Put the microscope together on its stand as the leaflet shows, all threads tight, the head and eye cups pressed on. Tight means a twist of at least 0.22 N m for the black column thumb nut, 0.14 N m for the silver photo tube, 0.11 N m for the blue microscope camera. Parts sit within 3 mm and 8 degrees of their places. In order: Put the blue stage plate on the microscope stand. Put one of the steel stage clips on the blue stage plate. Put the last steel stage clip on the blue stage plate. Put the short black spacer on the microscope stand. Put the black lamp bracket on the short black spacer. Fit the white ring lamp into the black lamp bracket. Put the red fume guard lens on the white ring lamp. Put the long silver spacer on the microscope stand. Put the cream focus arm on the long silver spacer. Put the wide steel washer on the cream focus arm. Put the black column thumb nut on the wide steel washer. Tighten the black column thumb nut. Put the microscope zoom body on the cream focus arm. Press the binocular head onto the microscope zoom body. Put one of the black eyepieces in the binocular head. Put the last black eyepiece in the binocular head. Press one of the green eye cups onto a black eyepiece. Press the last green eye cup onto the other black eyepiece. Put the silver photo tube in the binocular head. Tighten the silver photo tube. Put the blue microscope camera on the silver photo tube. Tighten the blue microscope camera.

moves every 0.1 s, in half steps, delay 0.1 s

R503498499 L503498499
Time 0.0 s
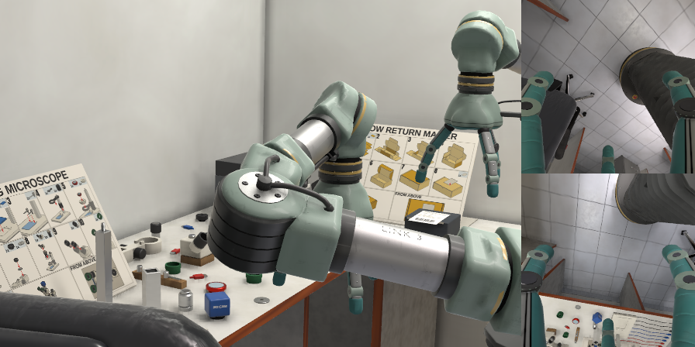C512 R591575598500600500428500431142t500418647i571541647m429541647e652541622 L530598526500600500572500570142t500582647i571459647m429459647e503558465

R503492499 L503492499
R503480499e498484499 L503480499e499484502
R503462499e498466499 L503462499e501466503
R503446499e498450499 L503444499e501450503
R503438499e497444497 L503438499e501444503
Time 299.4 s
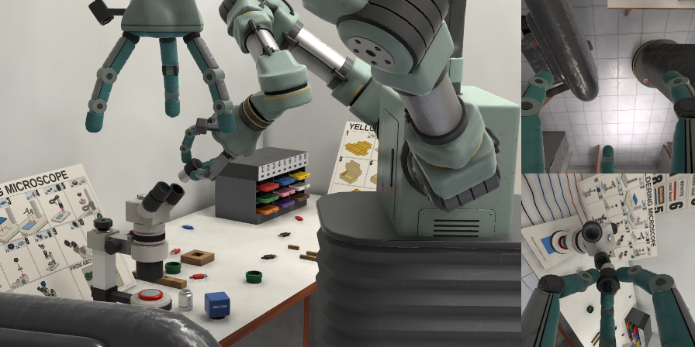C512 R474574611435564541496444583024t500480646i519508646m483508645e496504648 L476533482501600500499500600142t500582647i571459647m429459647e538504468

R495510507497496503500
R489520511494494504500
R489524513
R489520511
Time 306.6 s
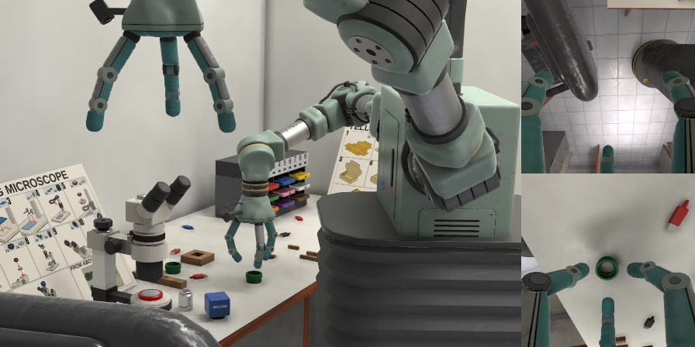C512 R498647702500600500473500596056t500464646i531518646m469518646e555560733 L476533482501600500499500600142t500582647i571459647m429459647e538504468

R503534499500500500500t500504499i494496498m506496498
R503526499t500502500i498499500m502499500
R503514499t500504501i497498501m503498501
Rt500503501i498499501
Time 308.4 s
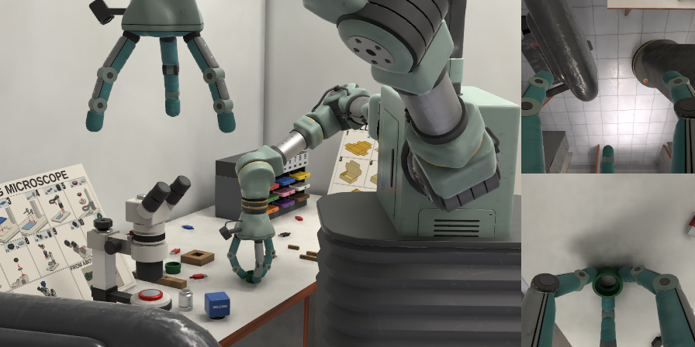C512 R498655701500600500474500596031t500475645i521511645m480512645e551562732 L476533482501600500499500600142t500582647i571459647m429459647e538504468

R502494501
R502490501
R503484499
R503476499
R503476499
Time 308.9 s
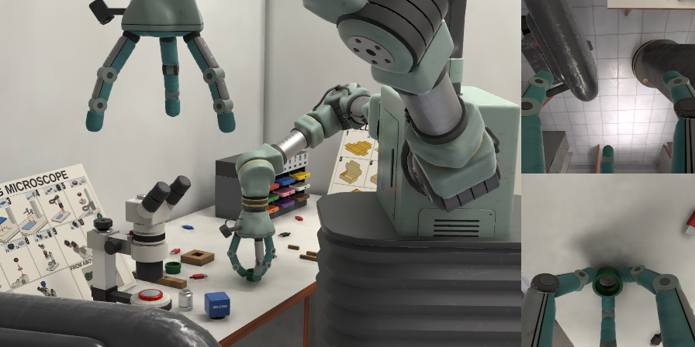C512 R498653701500600500474500596031t500475645i521511645m480512645e552561732 L476533482501600500499500600142t500582647i571459647m429459647e538504468

R502482501
hold
hold
hold
R495474491
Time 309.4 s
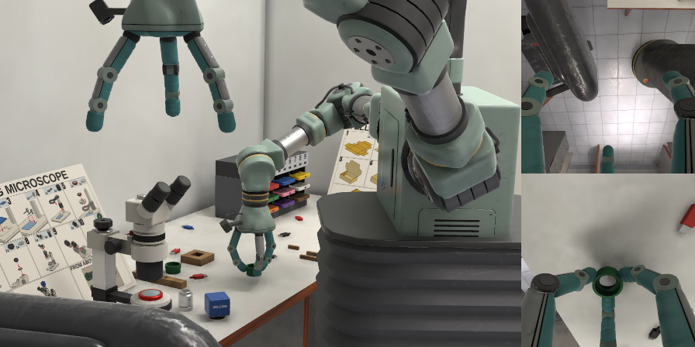C512 R498651701500600500474500596031t500475645i521511645m480512645e553561732 L476533482501600500499500600142t500582647i571459647m429459647e538504468

R490448483
R478418468e482478497 Le495500502
R472402457i478489488m520486489
R464392445
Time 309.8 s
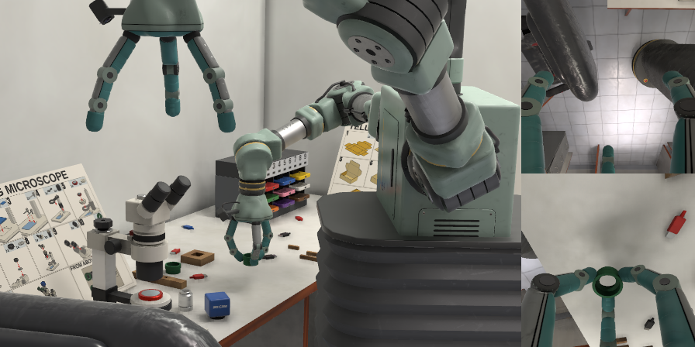C512 R496642698500600500474500596031t500475645i521511645m480512645e553559732 L476533482501600500499500600142t500582647i571459647m429459647e538504468

R462390438
R462390433
R464388432
R467390431501500503500
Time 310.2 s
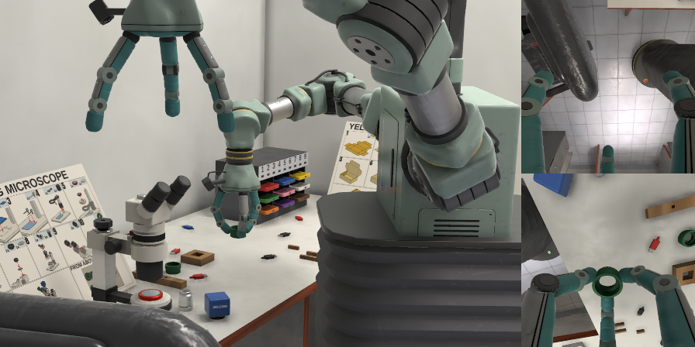C512 R488622687500600500473500596031t500475645i520512645m479511645e545554730 L476533482501600500499500600142t500582647i571459647m429459647e537504468

R466392429504500506500
R467396427507498516500e440442468
R466398422509498521500
R472400418509498525500t500518491m521488488
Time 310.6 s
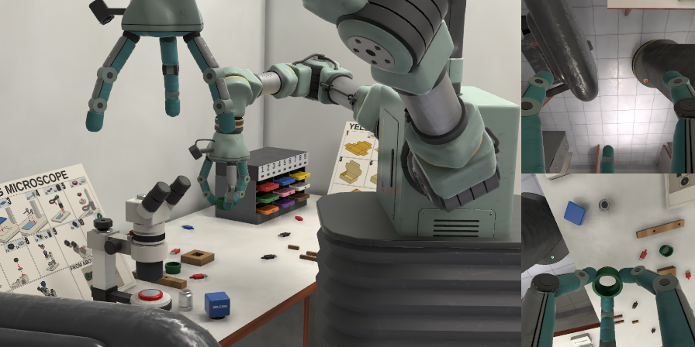C512 R482603674494600503473496596031t500475645i520512645m479511645e534545725 L476533482501600500499500600142t500582647i571459647m429459647e538504468

R476400413511498526500
R482404409511498528500
R485406408511498528500
R489414403511498528500
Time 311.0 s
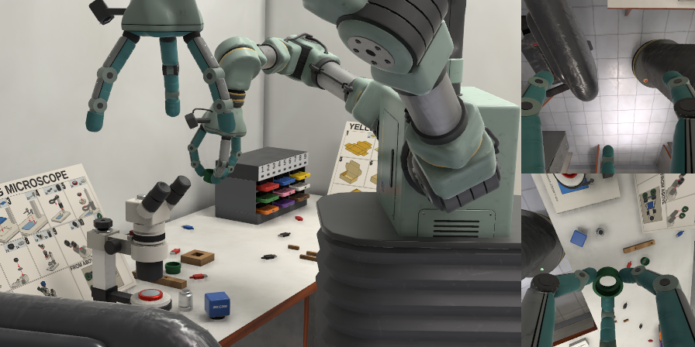C512 R477586659478597509474485595031t500476644i520512645m480511645e524533717 L476533482501600500499500600142t500582647i571459647m429459647e538504468

R490418399511498528500i479487489
R493424392511498526500
R495428386511498526500
R497436383511496526500
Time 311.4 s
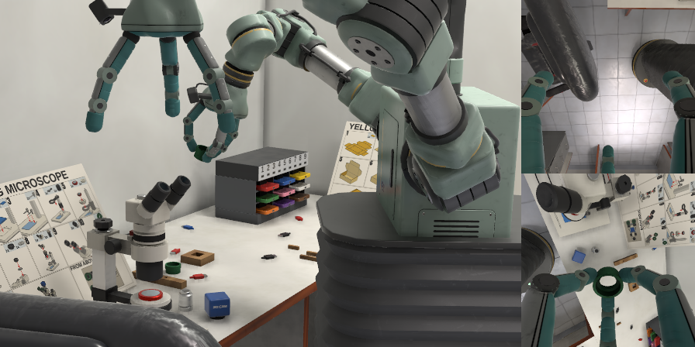C512 R474571640462591516476474593031t500476644i520512645m480512645e513519702 L476533482501600500499500600142t500582647i571459647m429459647e538504468

R497442381511496528500
R500456380511498528500
R503472379511498528500
R505496377511498528500
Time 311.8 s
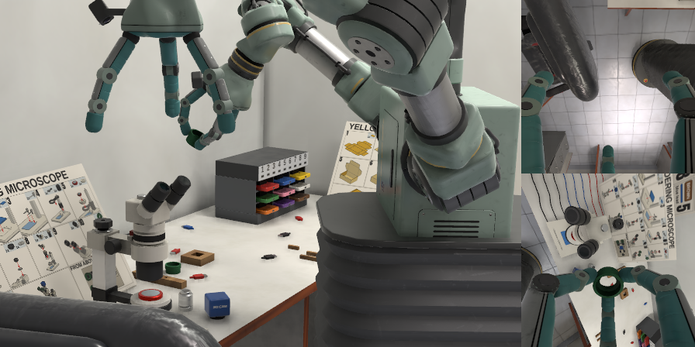C512 R473562619447582521480463591031t500476644i520512645m480512645e505505679 L476533482501600500499500600142t500582647i571459647m429459647e538504468

R502518385511498526500
R492540411508498523500
R481556445507498520500
R474558479506498517500
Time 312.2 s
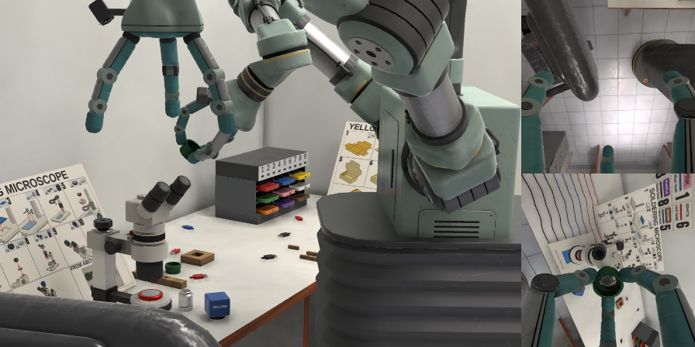C512 R472566599435571526486455588031t500476644i520512645m480512645e500500651 L476533482501600500499500600142t500582647i571459647m429459647e538504468

R475550499506498513500
R485530505
Ri479486488m521488489
hold
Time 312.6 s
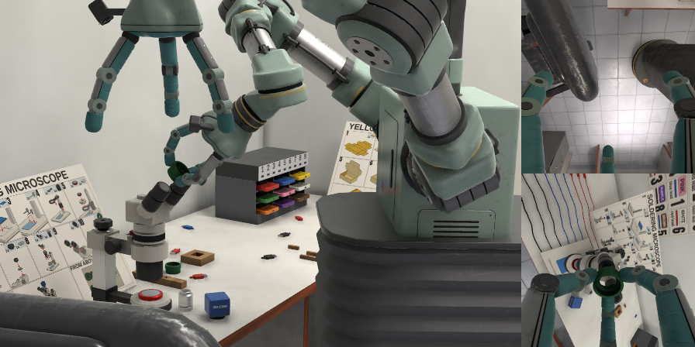C512 R468574598430565528488451586031t500476644i520512645m480512645e496504643 L475533482501600500499500600142t500582647i571459647m429459647e538504468

hold
hold
hold
hold
R502498505
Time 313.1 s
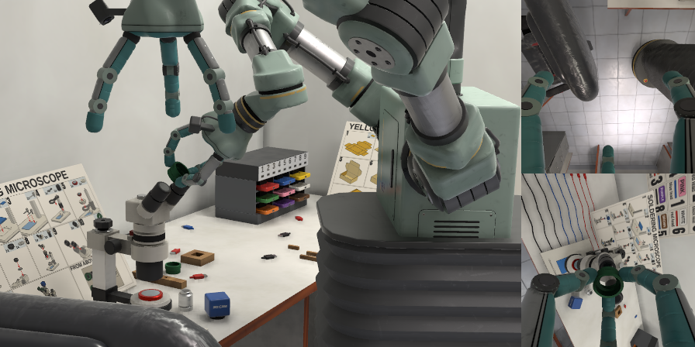C512 R468574598429565527488451586031t500476644i521512645m480512645e496504643 L476533482501600500499500600142t500582647i571459647m429459647e538504468

R502498507i478488487
hold
hold
hold
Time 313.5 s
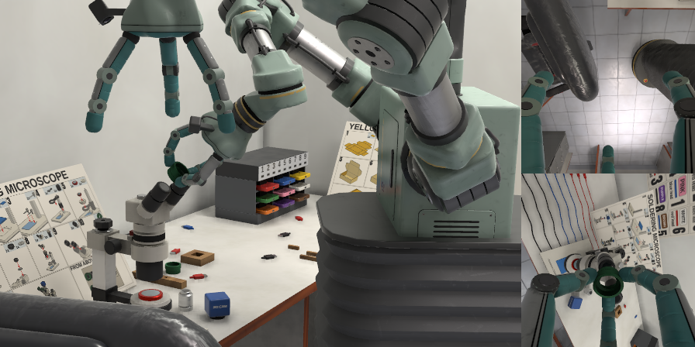C512 R468574598430565527488451586031t500476644i521512645m480512645e496504644 L476533482501600500499500600142t500582647i571459647m429459647e538504468

R494510504499500502500
R484524507501498503500
R481528510
R483522510
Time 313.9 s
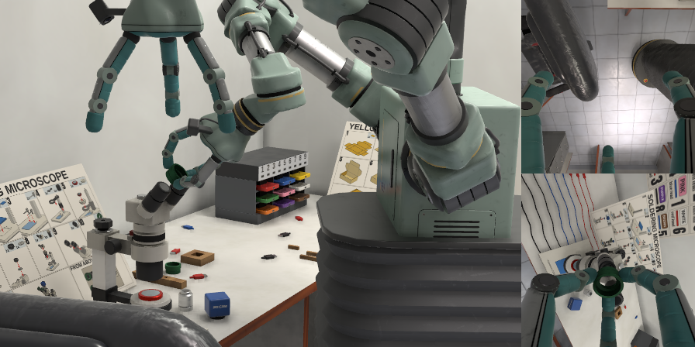C512 R467576598429565527488451586031t500476644i520512645m480512645e495506644 L476533482501600500499500600142t500582647i571459647m429459647e538504468

R490512509
R495506507
R497500503
R495496502
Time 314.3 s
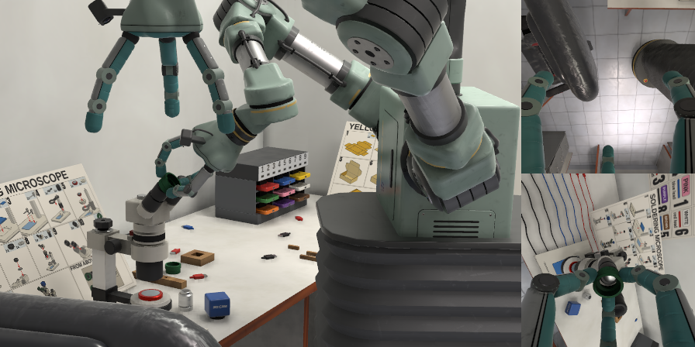C512 R464579600429565527488450586031t500476644i520512645m480512645e494508644 L475533482501600500499500600142t500582647i571459647m429459647e538504468

R493492502499502497500
R493492502498502493500
R494494500499504487500
R494496500498506482500
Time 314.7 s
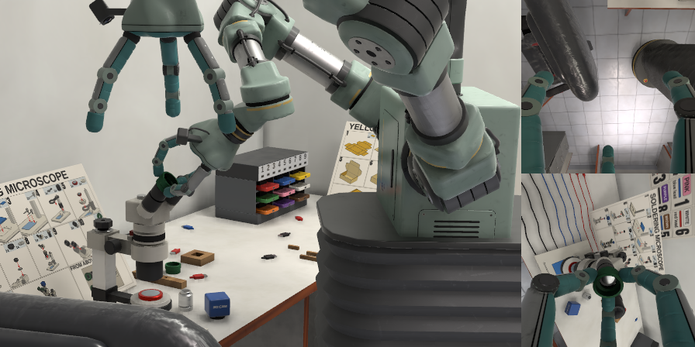C512 R463579600430566527488451586031t500476644i520512645m480512645e494508645 L476533482501600500499500600142t500582647i571459647m429459647e538504468

R495498502497508480500
R497500503497508480500
R494506504499504487500
R493512506
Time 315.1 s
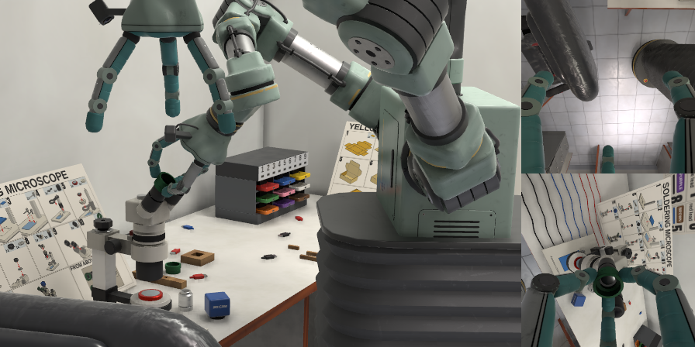C512 R462579600440574530486453587031t500476644i520512645m480512645e493510648 L476533482501600500499500600142t500582647i571459647m429459647e538504468

R495510507
hold
R499504504
hold
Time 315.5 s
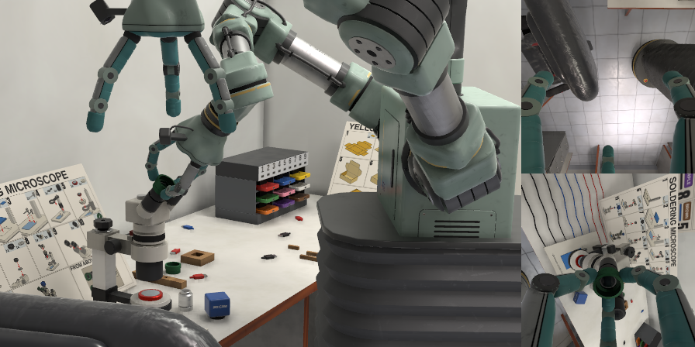C512 R461580600442576530485454587031t500476644i520512645m480512645e492511648 L476533482501600500499500600142t500582647i571459647m429459647e538504468

hold
R506494500
R512486498
R512484496
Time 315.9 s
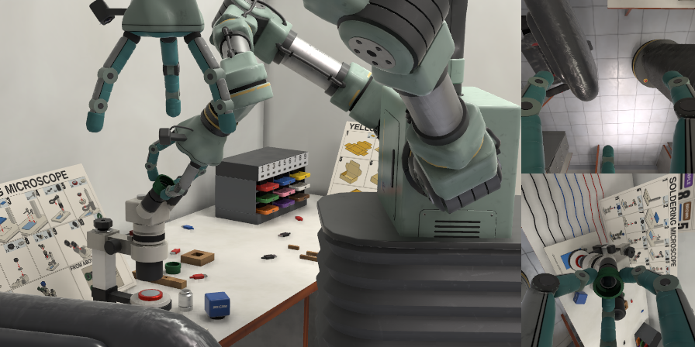C512 R461580600442576530485454587031t500476644i520512645m480512645e492511648 L476533482501600500499500600142t500582647i571459647m429459647e537504468

hold
hold
hold
R502496501498500499500
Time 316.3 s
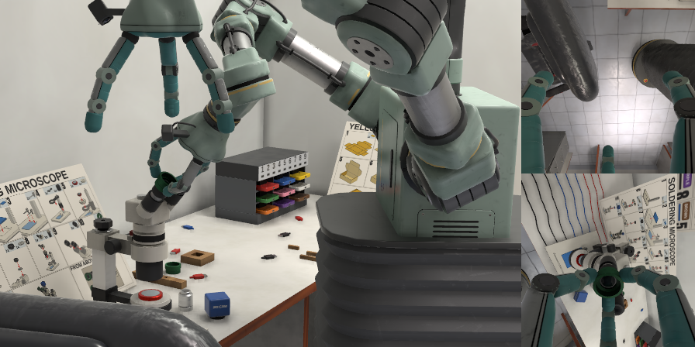C512 R462578599442576530485454587031t500476644i520512645m480512645e493509647 L475533482501600500499500600142t500582647i571459647m429459647e538504468

hold
R501498503
hold
hold
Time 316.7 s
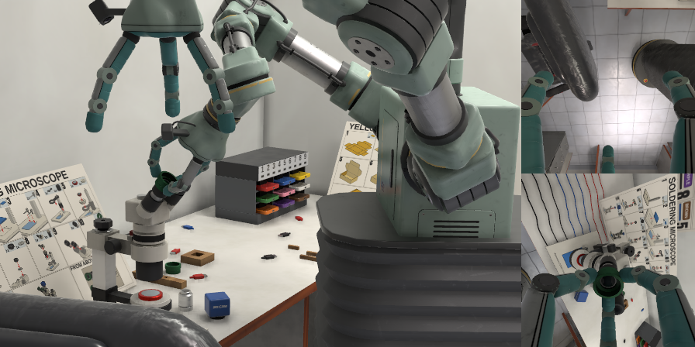C512 R462578599442576530485454588031t500476644i520512645m480512645e493509648 L476533482501600500499500600142t500582647i571459647m429459647e538504468

R499502504
R495506507
R493510508
R495508507t500513494i484489492m516490493
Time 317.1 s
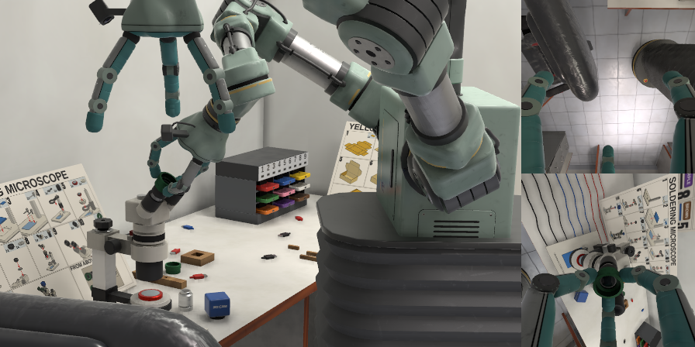C512 R462579600442576530485454588031t500476644i520512645m480512645e493510648 L476533482501600500499500600142t500582647i571459647m429459647e538504468

Rt500505498i494496498m506497498
Rt500499500i500501500m499500500
R500502504t500498500i501501500m498501500
R501498503t500497500i502502500m497501500
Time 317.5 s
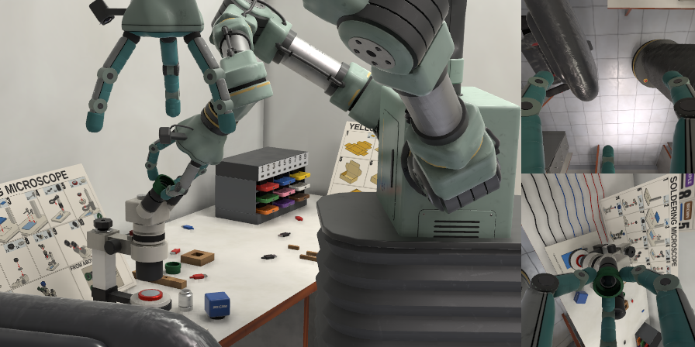C512 R461580600442576530485454588033t500475644i522513645m479512645e492511648 L476533482501600500499500600142t500582647i571459647m429459647e538504468

R516480498i502501500m498502500e502496494
R533456494t500497500i503502500m497502500
R544434513496502494500t500495501i506503501m493504501
R543424545489506489500t500494502i506503501
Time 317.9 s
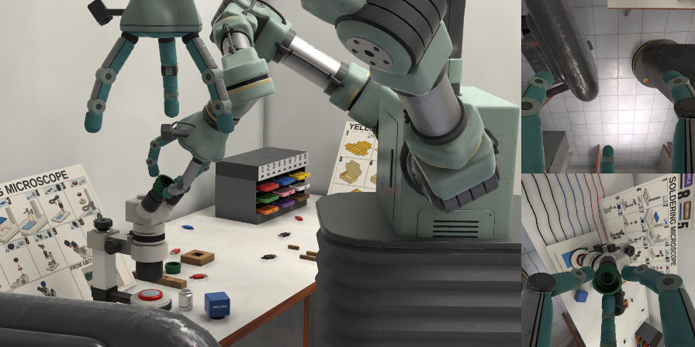C512 R463577599442576530485454588040t500472645i524514645m477514645e493509648 L475533482501600500499500600142t500582647i571459647m429459647e538504468

R526434586485508483500t500495502i505503501m494503501
R508456617484508481500t500496501
R491482632482508480500i502501500
R483500635482510480500
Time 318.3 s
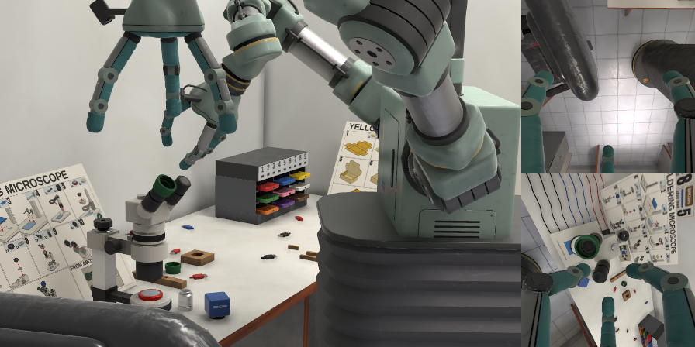C512 R468566611450583526484462591053t500466646i530518646m470518646e499505665 L476533482501600500499500600142t500582647i571459647m429459647e538504468

R482516633484510481500i501500500
R484526629487510480500
R485534625487510480500
R483542625487510480500
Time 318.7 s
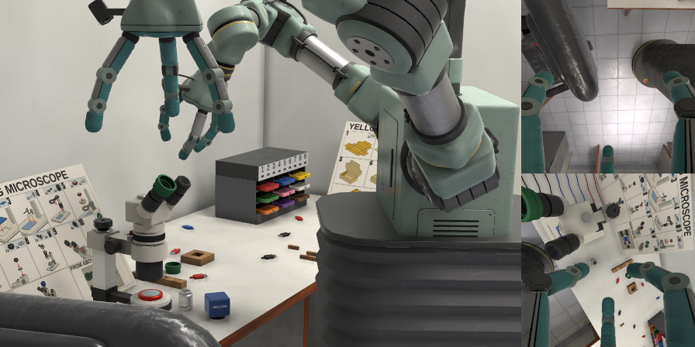C512 R465569635462591519486474595055t500464646i531518646m469518647e507513691 L475533482501600500499500600142t500582647i571459647m429459647e538504468

R480550623485510479500
R478558622487510480500
R480566617487512480500
R483570614488512480500
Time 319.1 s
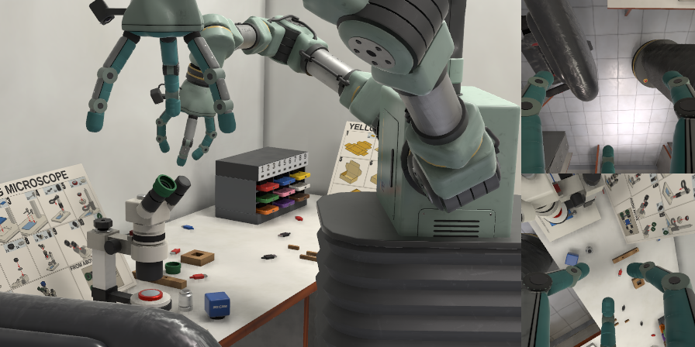C512 R461577657476596512489485598055t500464646i531518646m469518647e515524707 L476533482501600500499500600142t500582647i571459647m429459647e538504468

R484576607487510480500
R484580606488510480500
R482586600488510480500
R481588598490510481500
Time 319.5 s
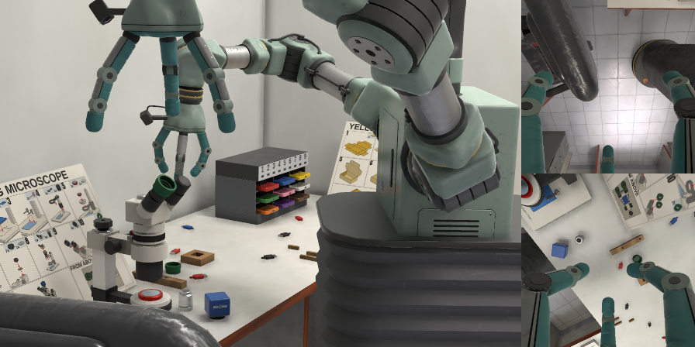C512 R458591676489599505494494600055t500464646i531518646m469518647e521534716 L476533482501600500499500600142t500582647i571459647m429459647e538504468

R480592593492508486500
R481596591495506491500
R483600586
R485600582
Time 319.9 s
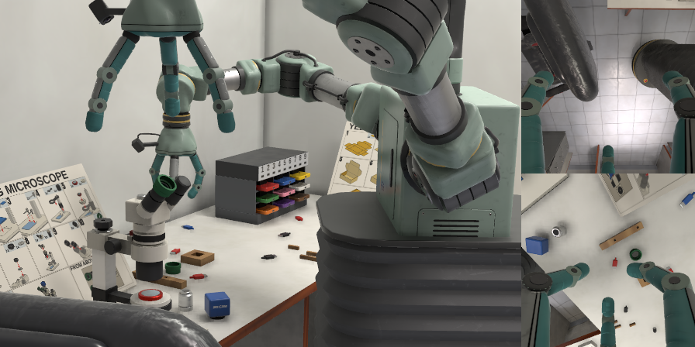C512 R454608693500600500499500600055t500464646i531518646m469518647e521543718 L475533482501600500499500600142t500582647i571459647m429459647e538504468

R487602577
R489602571
R490596558
R491586546
